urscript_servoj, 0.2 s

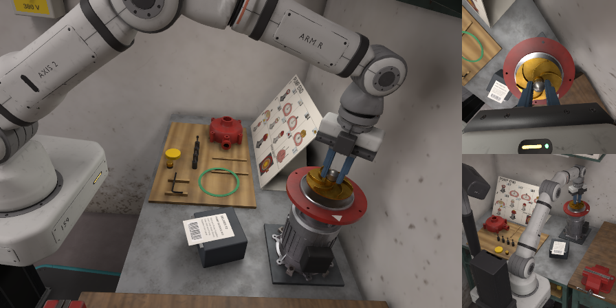R joints -4 45 63 0 72 -58, 731 45 282, 0 0 -100, 88 -47 0, 22. Torso joints 476. Base. Camera 507 -429 637, 1 82 -58, 99 7 11
servoj([-0.0657, 0.7860, 1.0943, 0.0034, 1.2639, -1.0138])
rq_move(203)
set_torso([0.476])
set_base([0.000, 0.000, 0.0000])

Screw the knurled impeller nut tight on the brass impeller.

servoj([-0.0674, 0.7903, 1.0867, 0.0040, 1.2653, -0.5323])
rq_move(255)
